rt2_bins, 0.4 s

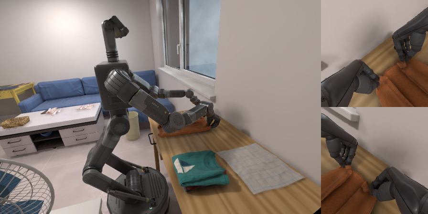R 603 -71 796, -7 23 -97, 98 19 -3, 0, tips 14 38 125, 22 49 125, 3 51 126, -13 47 122, -28 49 109. L 612 57 796, -9 -22 -97, -96 29 3, 0, tips 16 -40 124, 23 -49 125, 4 -49 126, -12 -47 121, -28 -49 109. Base. Camera 60 -916 1362, 19 90 -39, 97 -23 -7

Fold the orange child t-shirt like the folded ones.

0 120 128 149 130 121 128 255 128 124 130 128 130 129 128 130 128 128 128 128 128 128 128 120 129 150 125 121 128 255 127 131 130 128 126 129 128 127 128 128 128 128 128 128 128 128 128 128
